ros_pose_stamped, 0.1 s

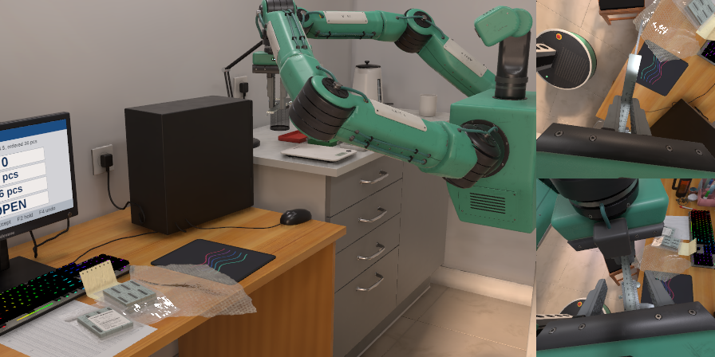R 521 299 454, -25 68 -69, 94 35 0, 60. L 499 361 422, 0 0 -100, 94 34 1, 15. Camera -340 1638 652, 54 -80 -26, -83 -56 0
right_pose: {position: {x: 0.5205, y: 0.2992, z: 0.4544}, orientation: {x: -0.525, y: -0.754, z: -0.224, w: 0.325}}
right_gripper: {position: 0.0604}
left_pose: {position: {x: 0.4988, y: 0.3614, z: 0.4216}, orientation: {x: 0.575, y: 0.818, z: 0.003, w: 0.001}}
left_gripper: {position: 0.0152}

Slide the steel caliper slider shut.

right_pose: {position: {x: 0.5207, y: 0.3008, z: 0.4503}, orientation: {x: -0.525, y: -0.754, z: -0.224, w: 0.325}}
left_pose: {position: {x: 0.4990, y: 0.3616, z: 0.4219}, orientation: {x: 0.575, y: 0.818, z: 0.003, w: 0.002}}
left_gripper: {position: 0.0000}
